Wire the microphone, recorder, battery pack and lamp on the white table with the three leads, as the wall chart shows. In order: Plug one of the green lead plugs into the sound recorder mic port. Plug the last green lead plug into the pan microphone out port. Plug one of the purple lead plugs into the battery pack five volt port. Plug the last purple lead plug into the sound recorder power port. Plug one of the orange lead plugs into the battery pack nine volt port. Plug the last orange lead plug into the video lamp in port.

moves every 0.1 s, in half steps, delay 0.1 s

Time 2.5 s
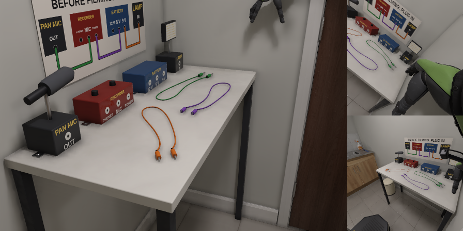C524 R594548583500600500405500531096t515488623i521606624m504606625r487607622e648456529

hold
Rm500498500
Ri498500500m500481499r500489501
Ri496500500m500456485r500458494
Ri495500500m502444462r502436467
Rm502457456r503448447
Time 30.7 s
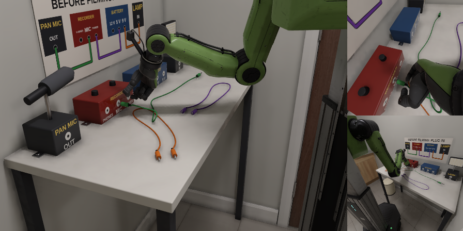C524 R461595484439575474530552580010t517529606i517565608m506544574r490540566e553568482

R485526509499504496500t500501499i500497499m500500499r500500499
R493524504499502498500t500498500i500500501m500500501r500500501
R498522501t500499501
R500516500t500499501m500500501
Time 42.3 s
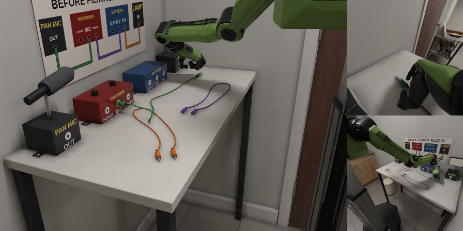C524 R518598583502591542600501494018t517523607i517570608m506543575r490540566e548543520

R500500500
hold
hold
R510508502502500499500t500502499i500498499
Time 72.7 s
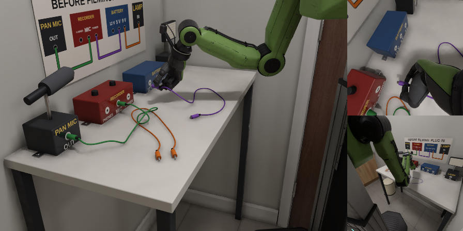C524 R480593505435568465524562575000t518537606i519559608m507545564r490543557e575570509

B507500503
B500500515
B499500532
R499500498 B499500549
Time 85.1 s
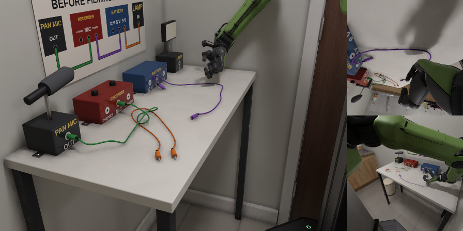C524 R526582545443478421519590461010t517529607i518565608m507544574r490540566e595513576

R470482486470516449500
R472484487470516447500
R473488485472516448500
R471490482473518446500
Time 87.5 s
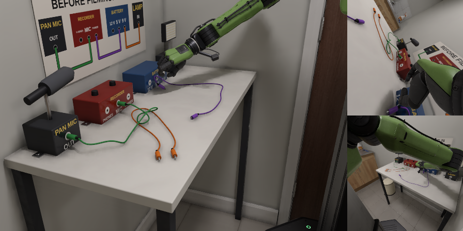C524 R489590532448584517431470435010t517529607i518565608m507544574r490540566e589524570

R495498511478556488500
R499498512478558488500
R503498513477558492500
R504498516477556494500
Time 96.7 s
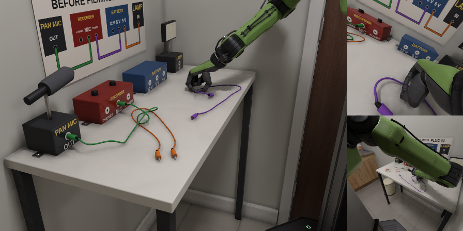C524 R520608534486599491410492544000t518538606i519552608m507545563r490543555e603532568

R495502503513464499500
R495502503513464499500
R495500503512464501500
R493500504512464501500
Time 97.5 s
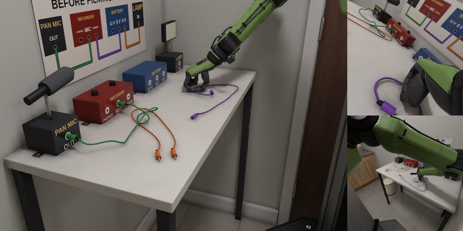C524 R517608536487599503402487487000t518538606i519551608m507545563r490543556e597521573

R495500503511466505500m500499503
R494498500509466504500
R496498501507474504500r500500501
R498500501505482503500
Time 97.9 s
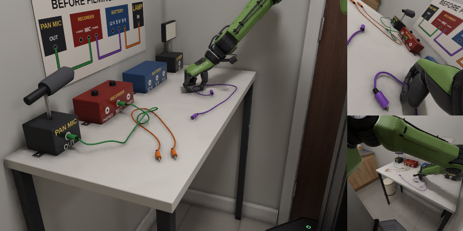C524 R516608536483598506408486464000t518538606i520552608m507544566r490542559e595518574

hold
hold
R500500498500500500500m500500501
hold
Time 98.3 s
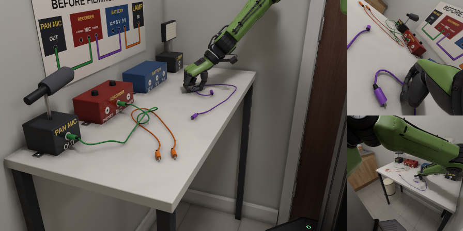C524 R516608537481598507409486460000t518538606i520552608m507544566r490542559e595518574

hold
hold
R500498502502492500500
R501498502506484501500
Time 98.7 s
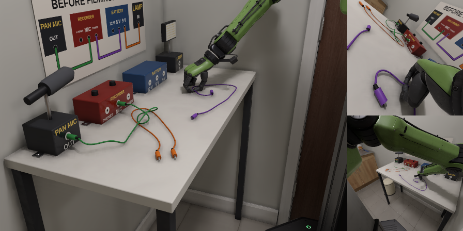C524 R516608537481598507410486458000t518538606i520552608m507544567r490542559e595518574

R503498503510476502500
R505498503512472503500
R505498505514470503500
R505498505512470503500
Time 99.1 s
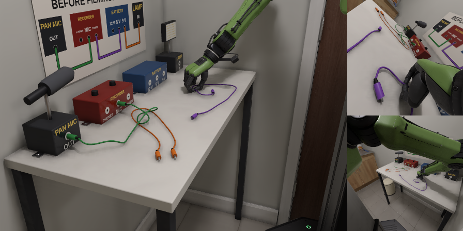C524 R517607538477597511421488441000t518538606i520552608m507544567r490542559e593514575

R503498503509476504500
R502498500506484501500
Rt500501499i500500498m500500502r500499502
Rt499496500i499507499m499500505r500499505
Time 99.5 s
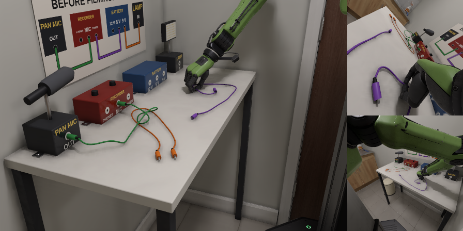C524 R517607538474596512429490430000t518538606i520552608m507544567r490542559e591512575

R500500500500500500500t499493500i498511499m499500506r500499506
Rt499493501i498511500m500500502r500499505
Ri499507501m500500502
Ri500502500m500500502
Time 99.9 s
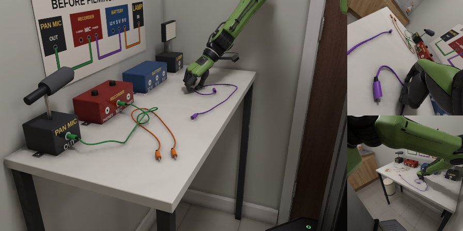C524 R517607538474596512429490430007t517531606i518563607m506544572r490540565e591512575

Rm500500502
hold
R500496500499500498500
R500494500495500495500
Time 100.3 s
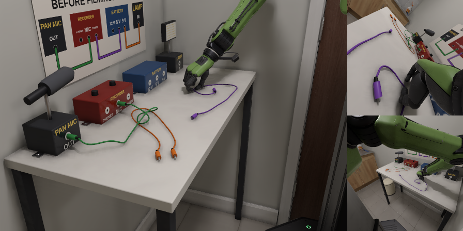C524 R517607538475596512429490430008t517530607i518564607m506544574r490540566e591511576

R500490500494500490500
R500488502495502488500
R500486500495500486500
R500486500497498487500t500499500i499501500
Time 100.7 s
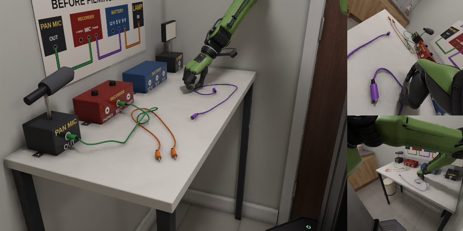C524 R517605538481598508428492431008t517530607i518564607m506544574r490540566e586507576

R498488500497494487500
R500488500497490489500i500501500
R500486498497484489500
R500484498495480488500
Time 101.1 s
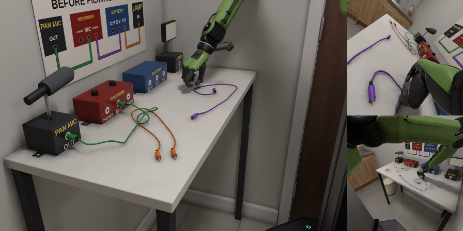C524 R518602538490599505433497426009t517530607i518565607m506544574r490540566e577497574

R498484500492480490500
R498482500490480489500
R500478500490480489500
R500478500490482489500
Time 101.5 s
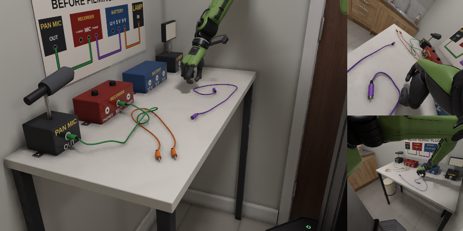C524 R518598538498600498445497417009t517530607i518565607m506544574r490540566e570492571

R500482500494486490500
R500488498498490493500
R500492498
hold
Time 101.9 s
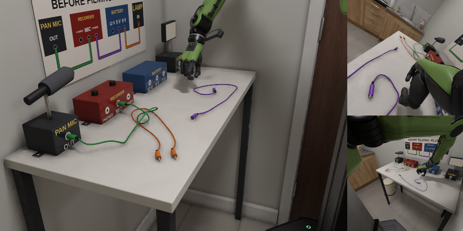C524 R518595537503600495451497413009t517530607i518565607m506544574r490540566e567489570

hold
hold
R500500500
hold
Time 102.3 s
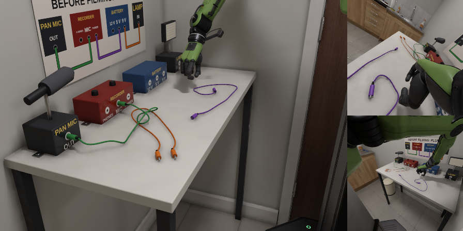C524 R518595537503600495451497413009t517530607i518565607m506544574r490540566e567489570

R502500499498498500500t500497500i499503500
R517494490489494493500
R535486478481490485500
R556480467475484477500
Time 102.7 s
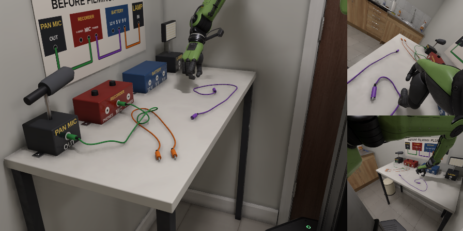C524 R520594536507599490453494412013t517527607i517567608m506544574r490540566e567490570

R571474456470480474500
R580470452468482471500
R583470451468484471500
R585470451470484474500
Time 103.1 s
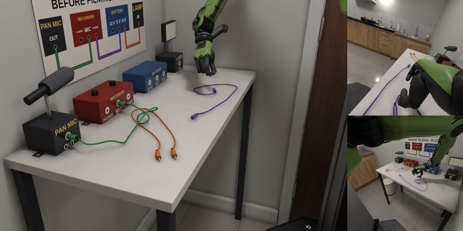C524 R536589526528592471463483409014t517527607i517568608m506544574r490540566e567490570

R583472451471486476500
R583470451471488476500
R578470454473490477500
R563476464480494482500
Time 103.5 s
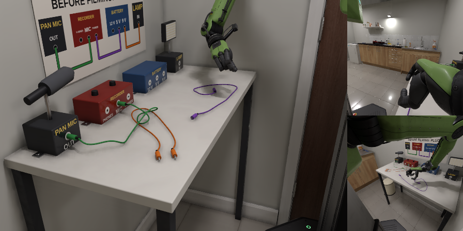C524 R556581514548575455467468411014t517527607i517568608m506544574r490540566e570492571

R541484475486498488500
R522490487
R507496496
hold
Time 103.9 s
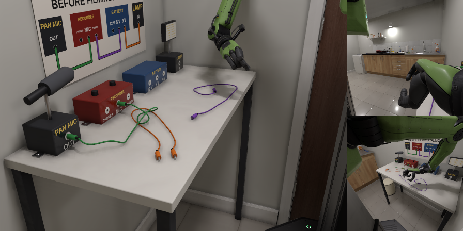C524 R562579510552570451466464413014t517527607i517568608m506544574r490540566e572493572

hold
hold
B500500505
B500500512
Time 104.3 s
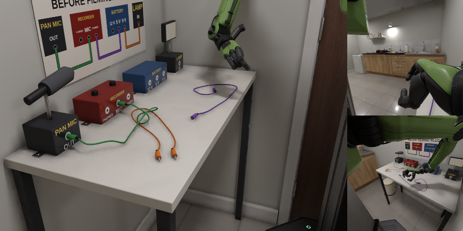C524 R562579510552570451466464413014t517527607i517568608m506544574r490540566e572493572

B500500522
R499500498500498500500 B500500530
B500500538
B500500546
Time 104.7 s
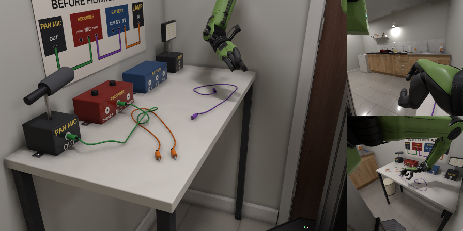C524 R558579503556570456475464410014t517527607i517568608m506544574r490540566e562493565

B500500553
B500500560
B500500566
B500500571
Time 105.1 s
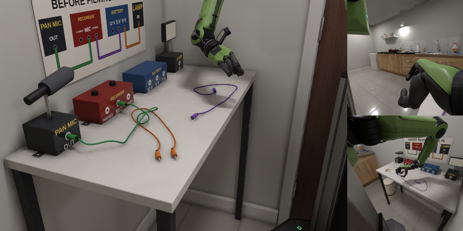C524 R553579488563570467491464407014t517527607i517568608m506544574r490540566e546493550

B500500575
R500500498 B499500579
B499500582
R500500498 B500500584
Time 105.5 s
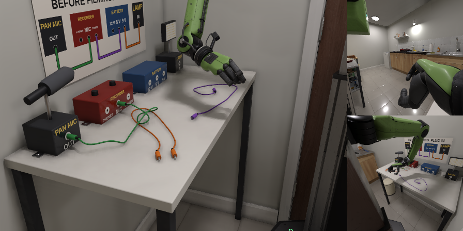C524 R550579467569570482512464407014t517527607i517568608m506544574r490540566e529493526

R500500498 B500500585
B500500584
B500500583
B500500581
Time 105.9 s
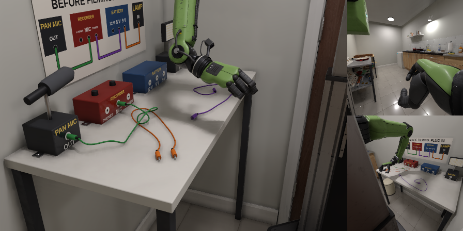C524 R551579447571570498532464412014t517527607i517568608m506544574r490540566e519493503

B499500578
B499500574
B500500568
B500500564
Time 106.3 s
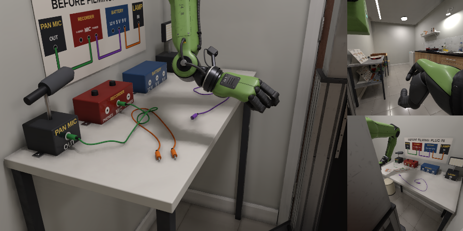C524 R558579425570570515553464423014t517527607i517568608m506544574r490540566e513493468

B500500558
B500500550
B500500543
R500500502 B500500535
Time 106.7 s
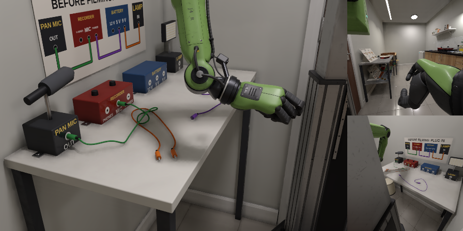C524 R565579412566570526564464432014t517527607i517568608m506544574r490540566e514493447

B500500527
B500500518
R500502502 B500500509
B503500502
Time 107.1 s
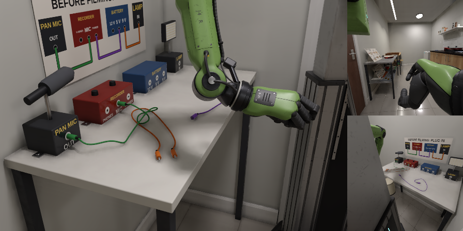C524 R568579408565570530568464436014t517527607i517568608m506544574r490540566e515493440

B512500499
B524500499
B537500499
R501502490 B547500498
